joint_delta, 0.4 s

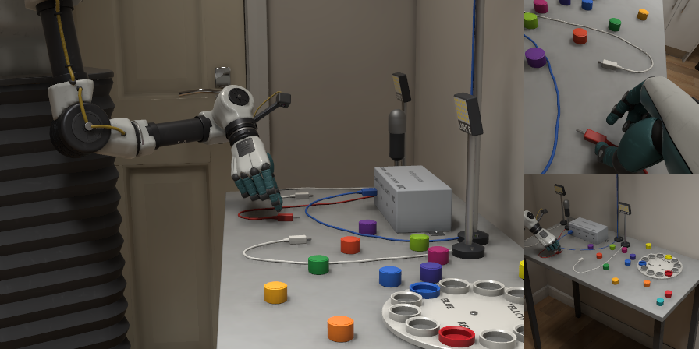R joints -4 15 97 -28 -97 130, 334 -452 857, 32 -22 -92, -56 -83 0, 14, tips 15 27 124, 16 67 125, 6 44 74, -10 41 66, -22 39 59. Torso joints 436. Base. Camera -394 -1654 1202, 49 85 -20, 86 -51 -3

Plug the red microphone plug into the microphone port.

R510488443485540531490t500505499i500496499m500500499r500500498l501501499 B500500500
